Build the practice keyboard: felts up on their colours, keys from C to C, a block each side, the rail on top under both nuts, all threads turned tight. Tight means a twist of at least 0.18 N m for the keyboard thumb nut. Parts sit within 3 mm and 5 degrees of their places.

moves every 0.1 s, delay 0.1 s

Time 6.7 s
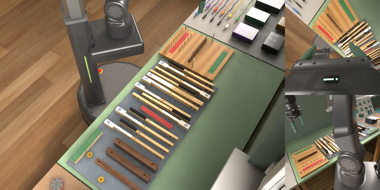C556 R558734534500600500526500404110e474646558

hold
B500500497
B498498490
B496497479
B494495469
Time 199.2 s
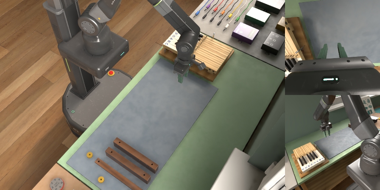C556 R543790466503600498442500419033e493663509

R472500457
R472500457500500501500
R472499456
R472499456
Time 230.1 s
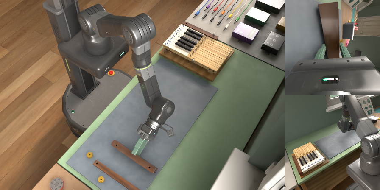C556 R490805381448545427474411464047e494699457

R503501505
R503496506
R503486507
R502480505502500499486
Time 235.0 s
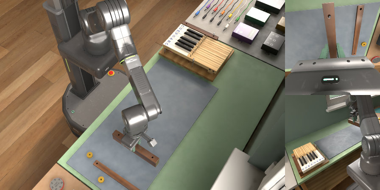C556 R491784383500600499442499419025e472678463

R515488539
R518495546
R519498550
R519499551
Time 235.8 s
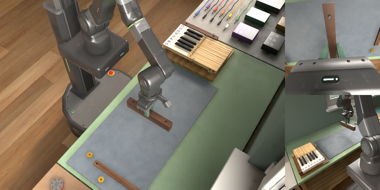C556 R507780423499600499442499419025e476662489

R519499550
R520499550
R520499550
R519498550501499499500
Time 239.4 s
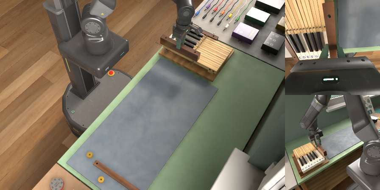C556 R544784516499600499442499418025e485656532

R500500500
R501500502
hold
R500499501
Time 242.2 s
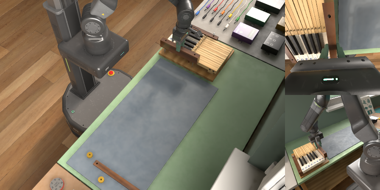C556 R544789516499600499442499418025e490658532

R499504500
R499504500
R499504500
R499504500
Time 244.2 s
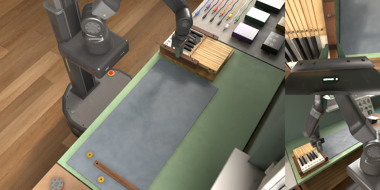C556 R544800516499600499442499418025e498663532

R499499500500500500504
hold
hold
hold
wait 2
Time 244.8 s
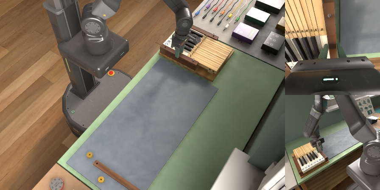C556 R544800516499600499442499418029e498663532

hold
R499487499
R498475497
R493476488
R488483477
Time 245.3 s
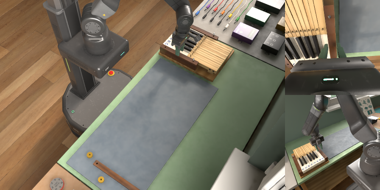C556 R544793515499600499442499418029e491659531

R483491465
R480497456
R478499453
R477500453
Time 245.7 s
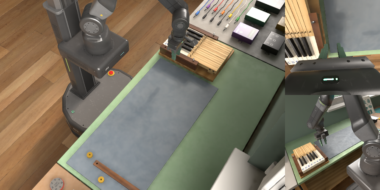C556 R537790501499600499442499418029e487657525

R477500452
R477500452
R478500452
R478500452
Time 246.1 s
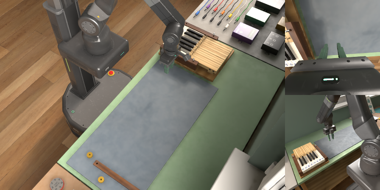C556 R527790480499600500442499418029e484657514

R477500452
R477499452
R477499453
R478500453
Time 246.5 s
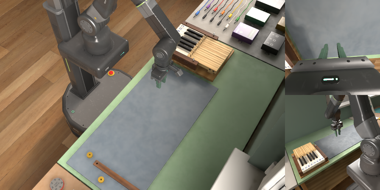C556 R516790456499600500442499418029e480659500

R478500452
R478500452500499500500
R478500453
R478499453
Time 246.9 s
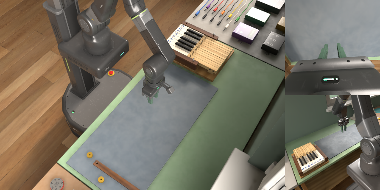C556 R507790434500600500443500418029e478663488

R478499453
R477500453
R477500453
R478499454
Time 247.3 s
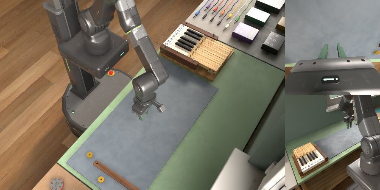C556 R497790413500600500443500418029e474669475

R478499454
R478499453
R478499453
R478499454
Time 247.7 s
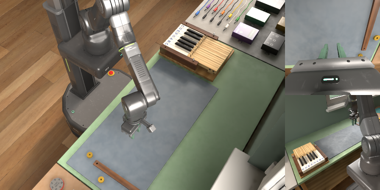C556 R487790391499600500443500418029e470677462

R478499454
R479499454
R480500457
R481501461
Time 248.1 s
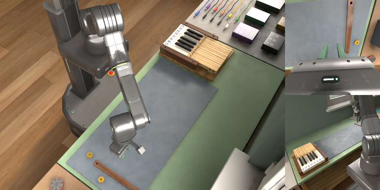C556 R477790370499600500443500418029e466689450

R485505470
R490511480
R494518489
R497522495
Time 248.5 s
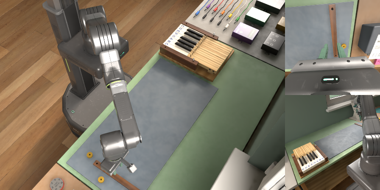C556 R471794358499600500443500418029e464699442

R499522499
R500519501
R500511501
R500502501
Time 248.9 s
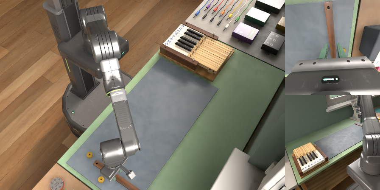C556 R471803357499600500443500418029e465703440

hold
R500499501500500499500
R500499501
hold
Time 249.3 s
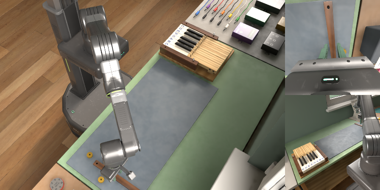C556 R471804357500600500443500418029e464703440

hold
hold
R500498502
R501498503
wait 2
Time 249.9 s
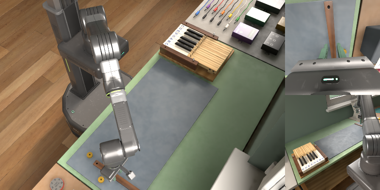C556 R471803357500600500443500418029e465703440

hold
R500507501
R500514501
R500515502
R499511502
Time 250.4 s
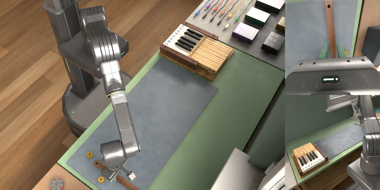C556 R471808357500600500443500418029e465705439

R499509501
R500508501
R500505501
hold
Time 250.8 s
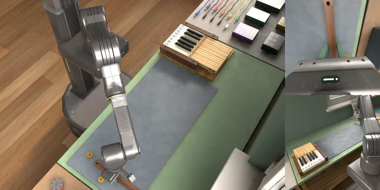C556 R471812357500600500443500418029e465707438

hold
R500498501500499500470
hold
hold
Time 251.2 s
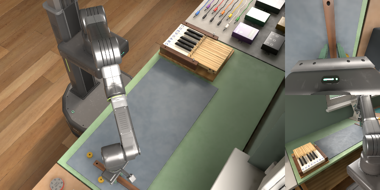C556 R471812357500600500444500417029e465707438

hold
hold
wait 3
R500487501
R500473501
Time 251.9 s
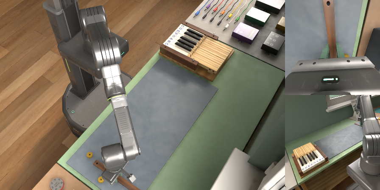C556 R471812357500600500444500417023e465706438

R500465502
R500463502
R503464506
R507467513
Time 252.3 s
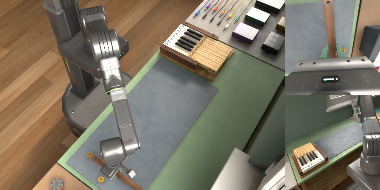C556 R471799357500600500444500417023e464700441

R514476524500497500500
R521487534500493500500
R525494541500490500500
R527497544500487500500
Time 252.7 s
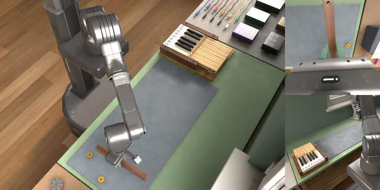C556 R479788369500600500450500414023e468686453

R527499545500486500500
R527499545500487500500
R528499546500487500500
R528499546500486500500
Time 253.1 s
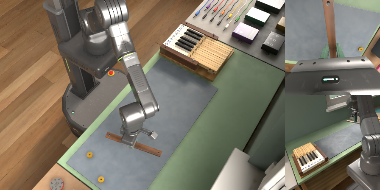C556 R491788389500600499469499405023e473676465

R528499545501487500500
R527499545501487500500
R527499545500486500500
R528499545500486500500
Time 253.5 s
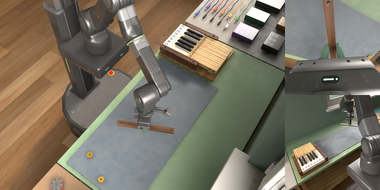C556 R503788409500600500489500401023e478669477

R528499545500487500500
R527499545500487499500
R527499545501487499500
R527499545501487500500
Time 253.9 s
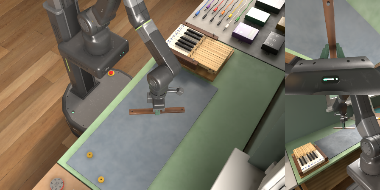C556 R516788429500600499510499401023e483665488

R528499545500486500500
R527499545500486500500
R527499545501487499500
R527499544501487499500
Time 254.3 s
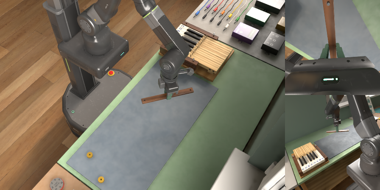C556 R529788449500600499531500405023e487663499

R527499544500487500500
R527499545500487500500
R527499545501486499500
R527500544501486499500
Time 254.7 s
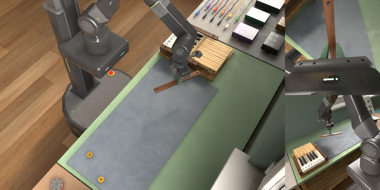C556 R541788469500600499550499413023e492662510

R528500544500487500500
R527499545500487500500
R527499545501487499500
R527499544501487499500
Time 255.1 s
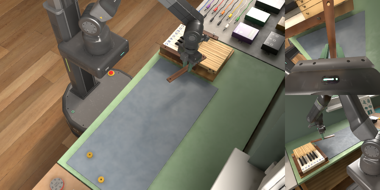C556 R554788488500600499567500426023e497663520

R527499544500486500500
R527499544500487500500
R526499544501491500500
R525499542501496499500
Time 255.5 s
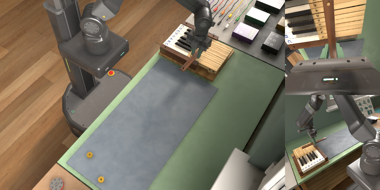C556 R566788508500600500580500440023e503666529

R522500536
R517500529
R512503521
R508506514
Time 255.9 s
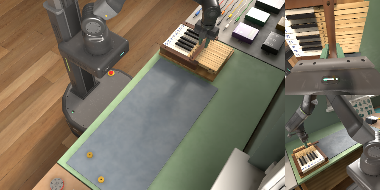C556 R576789523501600500581500442023e507670536

R504505507
hold
hold
hold
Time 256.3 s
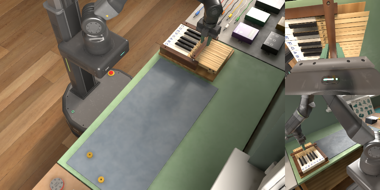C556 R578791526501600500581500442023e508671537

hold
hold
R498499499
R498499498
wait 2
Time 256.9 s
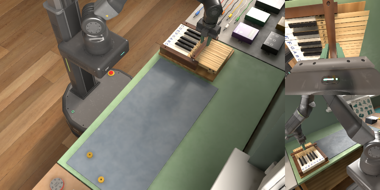C556 R578791526501600500581500442023e508671537

hold
R498499500
R498500501500499500500
R498502501
R498504500
R498503499
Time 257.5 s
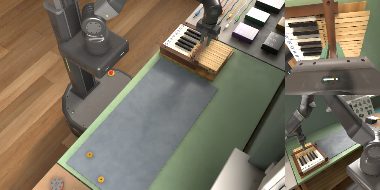C556 R577791526501600500582500442023e508671537

hold
R498500499
R499500499
hold
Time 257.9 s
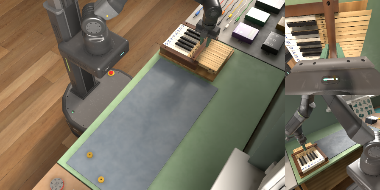C556 R577792526501600500582500443023e509671537

R501499501
R502499501
hold
R500500500500500500500
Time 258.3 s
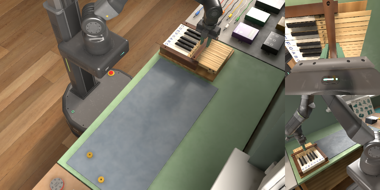C556 R578792526500600500582500442023e509672537

R499501499
R499502499
R498503500
R498503500
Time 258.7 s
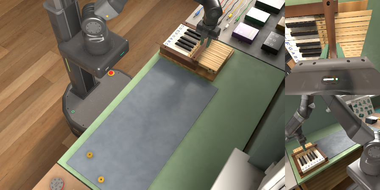C556 R577794526500600500582500442023e510672537

R498502500
R497502500
R498503501
R498502500
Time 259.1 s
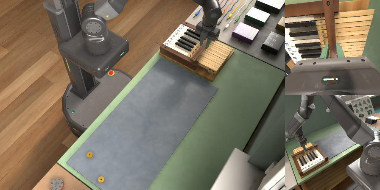C556 R577795526500600500582500442023e510673537

R498501499
R498500498
hold
R499500500
R501500501
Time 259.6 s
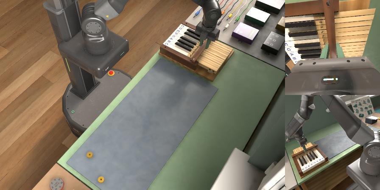C556 R577796526500600500582500442023e511673537

R501500502
hold
R500499500
R499499498
R498499497
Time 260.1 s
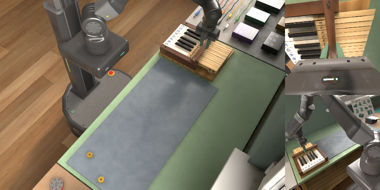C556 R578796526500600500582500442023e511674537

hold
R499500499
R500501500
R500502500
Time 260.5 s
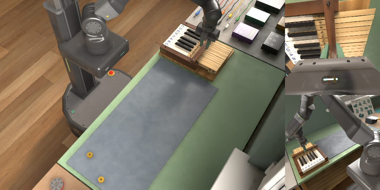C556 R577796525500600500582500442023e511674537

R500502500
R499503500
R499503500
R499502500
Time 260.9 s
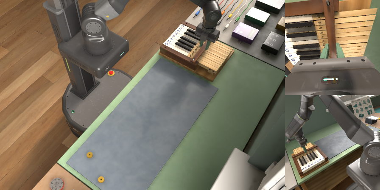C556 R577798526500600500582500442023e512674537

hold
hold
R499499500500500500510
R499499500500500500505
hold
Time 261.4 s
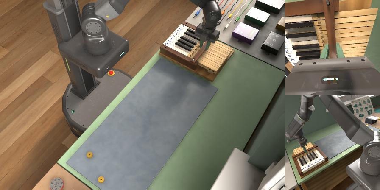C556 R577798526500600500582500442033e512675537

hold
hold
hold
hold
